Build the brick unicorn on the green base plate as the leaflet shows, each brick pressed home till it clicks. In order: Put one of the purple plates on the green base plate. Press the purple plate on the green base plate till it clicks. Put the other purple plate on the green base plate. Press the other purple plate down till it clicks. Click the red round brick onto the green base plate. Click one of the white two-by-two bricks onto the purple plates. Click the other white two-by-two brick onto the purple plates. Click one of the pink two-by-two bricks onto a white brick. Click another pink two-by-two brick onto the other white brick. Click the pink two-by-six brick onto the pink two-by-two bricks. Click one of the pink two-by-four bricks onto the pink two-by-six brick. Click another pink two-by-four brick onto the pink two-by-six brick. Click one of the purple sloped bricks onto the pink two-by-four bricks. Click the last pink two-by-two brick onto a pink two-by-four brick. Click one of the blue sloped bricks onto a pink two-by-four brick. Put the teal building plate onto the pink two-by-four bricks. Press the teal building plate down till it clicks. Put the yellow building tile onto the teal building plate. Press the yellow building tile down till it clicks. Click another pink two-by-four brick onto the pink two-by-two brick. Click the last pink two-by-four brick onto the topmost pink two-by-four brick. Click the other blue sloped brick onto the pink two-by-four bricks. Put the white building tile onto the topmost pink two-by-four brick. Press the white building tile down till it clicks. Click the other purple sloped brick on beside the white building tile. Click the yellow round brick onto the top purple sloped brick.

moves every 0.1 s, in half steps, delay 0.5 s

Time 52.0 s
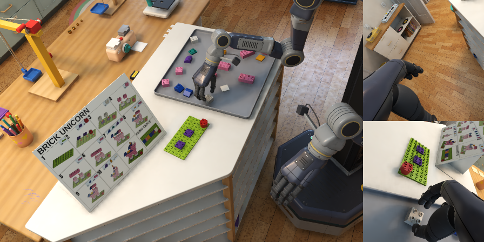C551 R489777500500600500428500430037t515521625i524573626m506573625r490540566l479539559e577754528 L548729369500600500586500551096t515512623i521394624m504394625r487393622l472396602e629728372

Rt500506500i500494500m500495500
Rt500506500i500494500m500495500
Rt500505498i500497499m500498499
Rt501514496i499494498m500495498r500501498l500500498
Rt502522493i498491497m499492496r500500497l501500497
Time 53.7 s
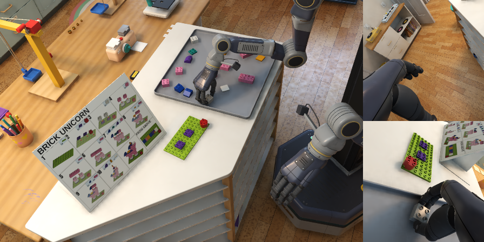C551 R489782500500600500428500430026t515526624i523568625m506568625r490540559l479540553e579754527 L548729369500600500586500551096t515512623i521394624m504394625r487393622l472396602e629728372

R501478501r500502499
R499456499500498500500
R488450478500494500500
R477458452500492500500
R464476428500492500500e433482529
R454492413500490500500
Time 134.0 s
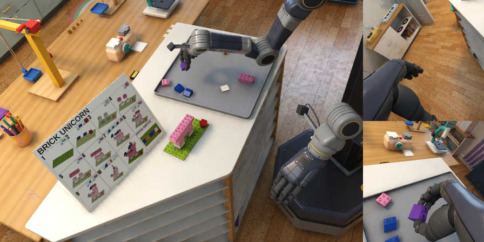C551 R469756523480598496475499597026t515528624i524569625m506569625r490542556l478541551e549746524 L548729369500600500586500552096t515512623i521394624m504394625r487393622l472396602e629728372

R500496400499468501500
R500498400499468499500
R499496401500468500500
R499496404499468501500e477480475
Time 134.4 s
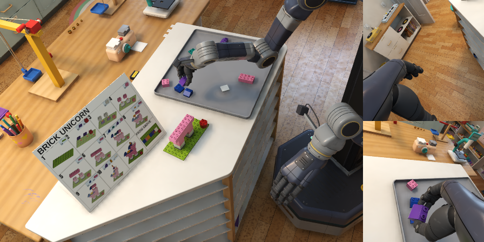C551 R469756500482598491452499588026t515528624i524569625m506569625r490542556l478541551e547745520 L548729369500600500586500551096t515512623i521394624m504394625r487393622l472396602e629728372

R500496414499472501500
R500500431500478500500
R501514459499486499500
R500522483497492500500
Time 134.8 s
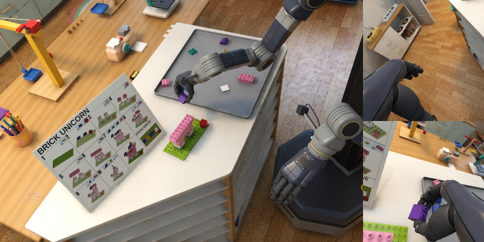C551 R468755478485598487432499573026t515528624i524569625m506569625r490542556l478541551e544743514 L548729369500600500586500551096t515512623i521394624m504394625r487393622l472396602e629728372

R503518497
hold
hold
hold
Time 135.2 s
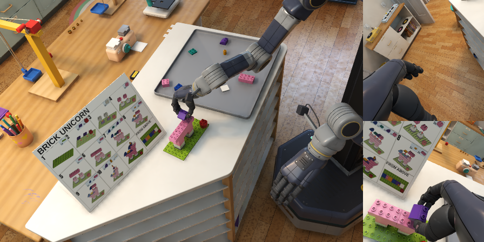C551 R468755458488598485418499557026t515528624i524569625m506569625r490542556l478541551e540739508 L548729368500600500586500552096t515512623i521394624m504394625r487393622l472396602e629728372

hold
hold
R500498503
R500498506
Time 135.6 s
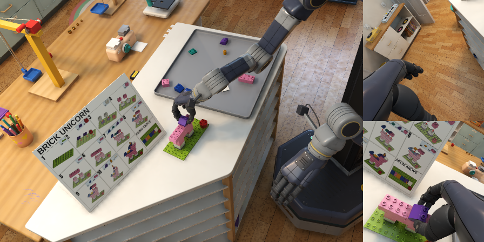C551 R468759456488598483416499554026t515528624i524569625m506569625r490542556l478541551e541740508 L548729369500600500586500551096t515512623i521394624m504394625r487393622l472396602e629728372

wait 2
R501500501
hold
R501500499
R500500497500502497500
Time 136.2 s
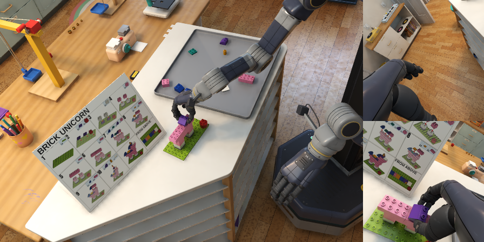C551 R468759456488598483416499554026t515528624i524569625m506569625r490542556l478541551e541740508 L548729368500600500586500551096t515512623i521394624m504394625r487393622l472396602e629728372

R500502497500504497500
R501504501
R501506501
R501506501
R501504501
hold
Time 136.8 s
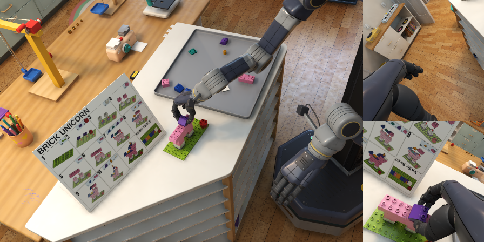C551 R468759456489598483416500555026t515528624i524569625m506569625r490542556l478541551e540739508 L548729369500600500586500551096t515512623i521394624m504394625r487393622l472396602e629728372

hold
R501506501t502525492i498486496m500488496r500501499l500501500
R501510501t502527491i498485496m500487496
R501514501t502528490i498484496m500486496
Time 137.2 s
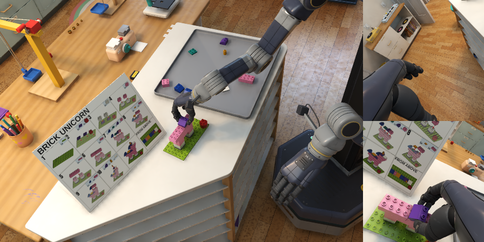C551 R468760456489598483417500556026t515528624i524569625m506569624r490542556l478541551e540739508 L548729368500600500586500551096t515512623i521394624m504394625r487393622l472396602e629728372

R501518501
R501524501
R503520500
R504520501
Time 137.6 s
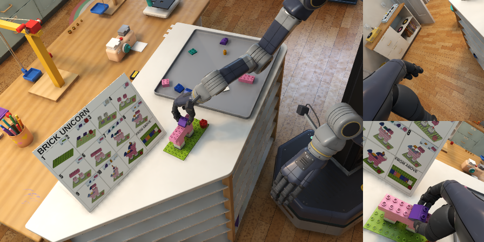C551 R468760456489598483417500556026t515527624i523568625m506569624r490543556l478542551e541739508 L548729368500600500586500551096t515512623i521394624m504394625r487393622l472396602e629728372

hold
hold
R504510501t502515496i499492498m500493498
R504500501t500501500i500499500m500499500
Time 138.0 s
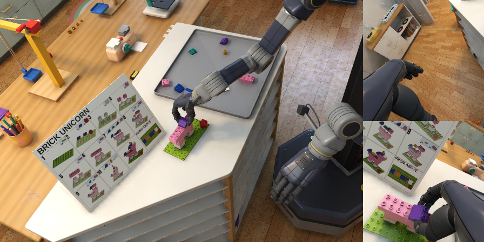C551 R468761456488598483417500556025t515527624i523567625m506568625r490543556l478542551e541740508 L548729369500600500586500551096t515512623i521394624m504394625r487393622l472396602e629728372

R503498500t500499500i500501500m500501500
Rt500498500i500502500m500502500
Rt500497500i500504500m500504500
Rt500497500
hold
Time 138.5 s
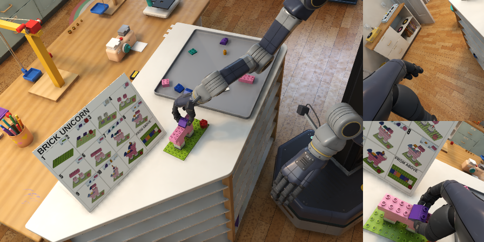C551 R468761456488598483417500556026t515527624i523568625m507569625r490543556l478542551e541740508 L548729368500600500586500551096t515512623i521394624m504394625r487393622l472396602e629728372

Rt500498500r500498504l501498503
Rt500498500r500499504l500499503
R500496503t500496500i500503500m500502500r500498507l501498505
R500476503l500499503
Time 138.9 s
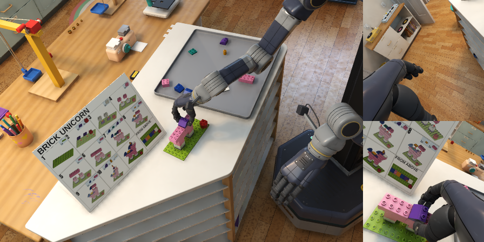C551 R468761455489598484417500556033t515524624i524572626m507572625r490543556l478542551e541740508 L548729368500600500586500551096t515512623i521394624m504394625r487393622l472396602e629728372

R500456508500502500500r500500503
R493458533500510500500r500500502l500500502
R481472562500522500500t501501500i500499500r500500503l501500503e485492516
R474490587500530500500t501506500i500497500m499498500r500500501
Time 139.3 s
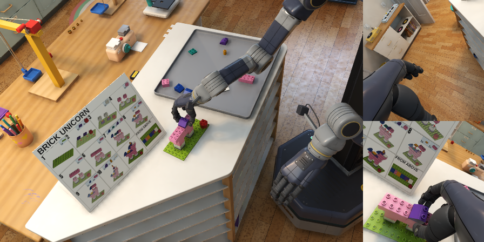C551 R468761455489598483417500556037t515521624i524573626m507574625r490541559l478541554e541740508 L548729368500600500586500552096t515512623i521394624m504394625r487393622l472396602e629728372

R470502599501532499500t500501500i500498500r500500501
R468506605501534499500t500504500i500497500m500497500
R468504605501534499500t500498500i500501500m501500500
R469504607500534500500i500501500m500501500
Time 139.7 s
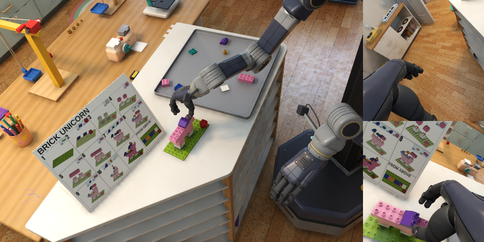C551 R467754460488598484420500560042t514518624i524576626m507575625r490540564l478539557e539738507 L548729368500600500586500551096t515512623i521394624m504394625r487393622l472396602e629728372

R470504605501536501500m500501500
R469510604503536500500e485488524
R469520601501534499500e483486526
R470536597501534499500
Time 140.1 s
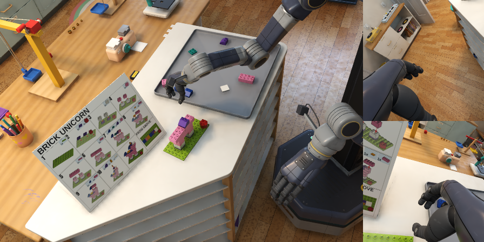C551 R459754482486598488438501578035t515522624i524572626m506573625r490540566l479539559e538738513 L548729369500600500586500551096t515512623i521394624m504394625r487393622l472396602e629728372

R474546589501534501500
R478548577501530501500
R481546565500526500500
R485536550500520500500
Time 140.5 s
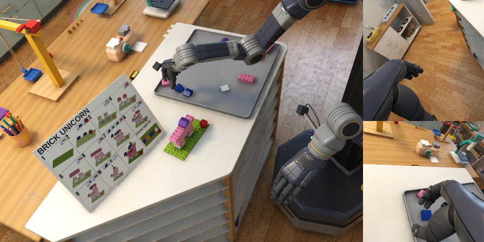C551 R452756505484598493460500592039t515520624i524574626m506574625r490540566l479539559e536737518 L548729369500600500586500551096t515512623i521394624m504394625r487393622l472396602e629728372

R491526535501514501500
R496512518501508501500
hold
R503498500
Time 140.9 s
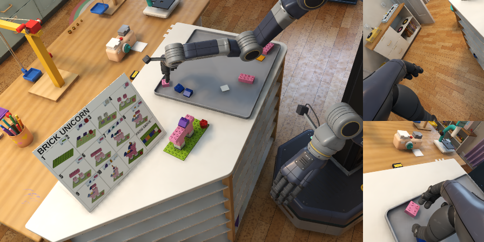C551 R446766523483598497483500599039t515520624i524574626m506574625r490540566l479539559e533735521 L548729369500600500586500551096t515512623i521394624m504394625r487393622l472396602e629728372

hold
hold
hold
hold
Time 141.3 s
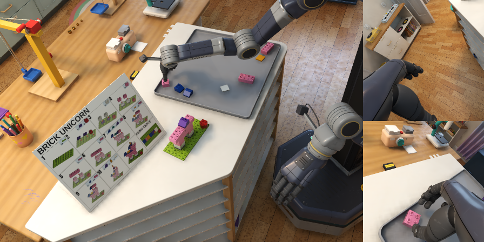C551 R444771530483598499492500600039t515520624i524574626m506574625r490540566l479539559e531733522 L548729369500600500586500551096t515512623i521394624m504394625r487393622l472396602e629728372

R501498499
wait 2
R503498500
hold
R503510500
R503530500
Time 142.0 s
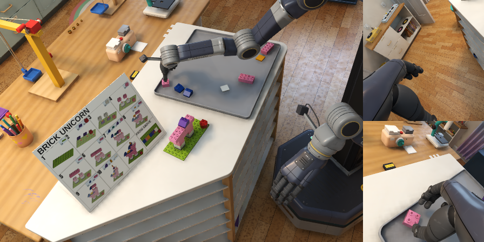C551 R444771529483598499492500600039t515520624i524574626m506574625r490540566l479539559e531733522 L548729369500600500586500551096t515512623i521394624m504394625r487393622l472396602e629728372

R503544500t500502500i500498500m500499500
R503546500t500508499i500495499m500496499r500500499l500500499
R503534500t500503500i500498500m500499500r500500501l500499500
R503514500t500508499i500496499m500496499r500500498l500500499
R503502500500498500500t500497501i500501501m500500501r500500501l500500501
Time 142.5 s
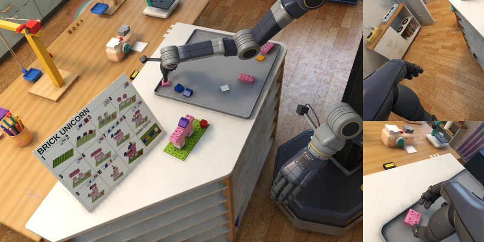C551 R444773529483598499492500600039t515520624i524574626m506574625r490540566l479539559e531733522 L548729369500600500586500551096t515512623i521394624m504394625r487393622l472396602e629728372

Ri500501500
Rt500502500i500498500m500499500r500500501
R501498501t501513497i499493498m500494498r500500497l501500498
Rt502521495i499489498m499490497
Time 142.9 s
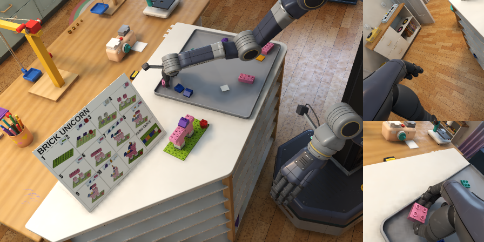C551 R444782529483598499492500600031t515525624i524571625m506572625r490540566l479539559e532734521 L548729369500600500586500551096t515512623i521394624m504394625r487393622l472396602e629728372

Rt500501500i500499500m500499500r500500501l500500501
Rt500508498i500495499m500496499r500501500l500501500
Rt501516496i499491498m500492498r500501498l500500498
Rt502520494i499490498m500491497r500500497l501500497
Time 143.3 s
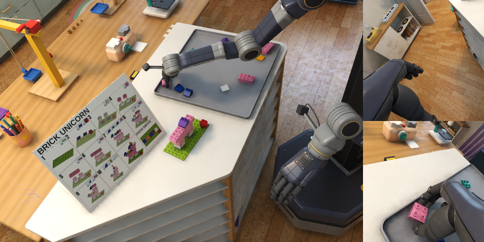C551 R444782529483599499491500600032t515523624i524571625m506571625r490540566l478539560e533734521 L548729369500600500586500551096t515512623i521394624m504394625r487393622l472396602e629728372

Rt502521494i499490498m499490497r500500497l501500498
Ri499489497r500500497l501501498
Rl500500498
Rr500500497l500500498
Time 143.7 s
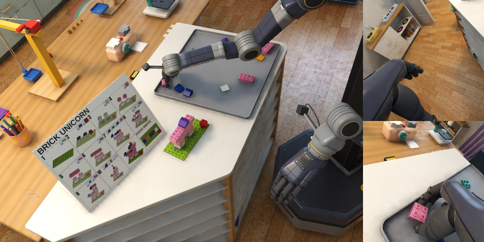C551 R444782529483599499491500600027t515526624i524569625m506569625r490541565l479540558e533734521 L548729369500600500586500551096t515512623i521394624m504394625r487393622l472396602e629728372

R503488500
R503468500r500501497l500501498
R503446500500494500500
R503430497500484500500
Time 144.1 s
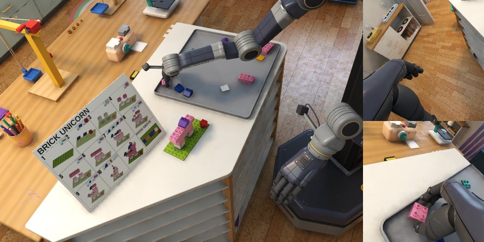C551 R444782529483599499491500600026t515527624i524568625m506569625r490541561l479540555e533734521 L548729369500600500586500551096t515512623i521394624m504394625r487393622l472396602e629728372

R511426480500476500500r499501499l500501499e506504514
R522430454500472500500
R530440435500470500500
R536454420500468500500
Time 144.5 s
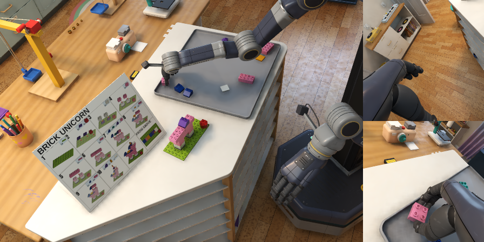C551 R444777529483599499491500600026t515527624i524568625m506569625r490541558l479540553e533734521 L548729369500600500586500551096t515512623i521394624m504394625r487393622l472396602e629728372

R540470413500468500500
R541478412500470500500
R540486410500470500500
R540492410500468500500
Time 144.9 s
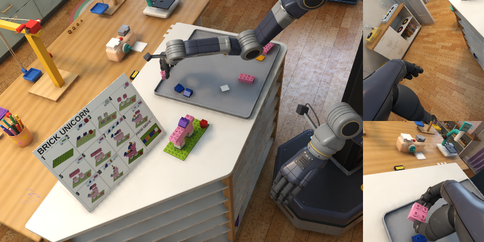C551 R447764524483598496475500597026t515527624i524568625m506569625r490542557l478542551e534735523 L548729369500600500586500551096t515512623i521394624m504394625r487393622l472396602e629728372

R541496409499468499500e510506487
R541498409499470499500e505504486
R540496410500470500500e504504482
R538496412500470500500e504502479
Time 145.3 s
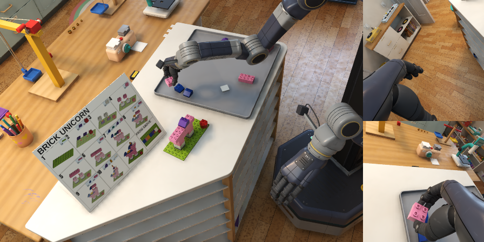C551 R456756503484598492451499587026t515527624i524568625m506569625r490542556l478542551e538739520 L548729369500600500586500552096t515512623i521394624m504394625r487393622l472396602e629728372

R537496419500472500500e503500480
R533498429499474499500
R525508449499482499500
R512520473499490501500
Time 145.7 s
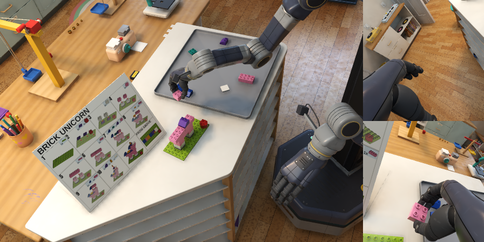C551 R463755485486598489434499575026t515527624i524568625m506569625r490542556l478542551e541741517 L548729369500600500586500551096t515512623i521394624m504394625r487393622l472396602e629728372

R504522493
R501510501
hold
hold
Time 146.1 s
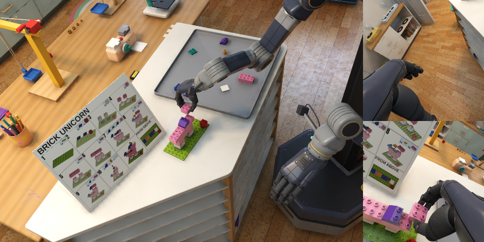C551 R471755467489599487419499559026t515527624i524568625m506569625r490542556l478542551e542741512 L548729368500600500586500551096t515512623i521394624m504394625r487393622l472396602e629728372

hold
hold
hold
hold
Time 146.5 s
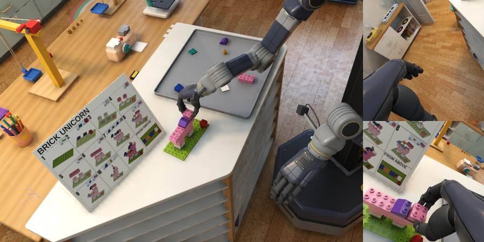C551 R473758463489598486417499556026t515527624i524568625m506569625r490542556l478542551e544743512 L548729369500600500586500551096t515512623i521394624m504394625r487393622l472396602e629728372

hold
R499500501500498500500
R497502500
R499504499
R500506500
R500506500
R500506500
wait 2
